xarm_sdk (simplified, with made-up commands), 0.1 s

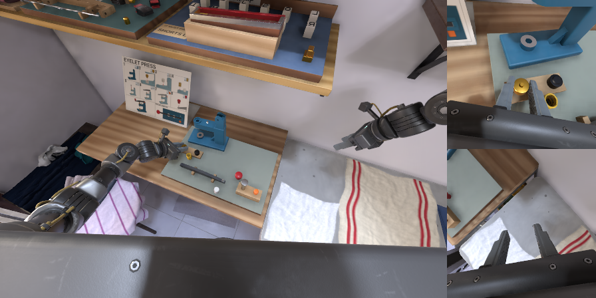R 515 -426 1055, 28 24 -93, 65 -76 0, 44. L 609 219 858, 56 -52 -64, -68 -73 0, 25. Base. Head 2 57. Camera 120 2 1600, 54 2 -84, 3 -100 0
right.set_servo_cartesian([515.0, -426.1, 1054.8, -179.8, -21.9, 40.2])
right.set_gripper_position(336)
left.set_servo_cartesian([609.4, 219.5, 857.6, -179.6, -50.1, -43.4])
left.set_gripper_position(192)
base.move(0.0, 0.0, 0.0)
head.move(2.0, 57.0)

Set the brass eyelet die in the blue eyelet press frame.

right.set_servo_cartesian([514.8, -426.0, 1054.9, -179.8, -22.0, 40.2])
left.set_servo_cartesian([623.9, 208.0, 878.5, -179.6, -50.1, -43.9])
left.set_gripper_position(0)
head.move(2.1, 56.9)
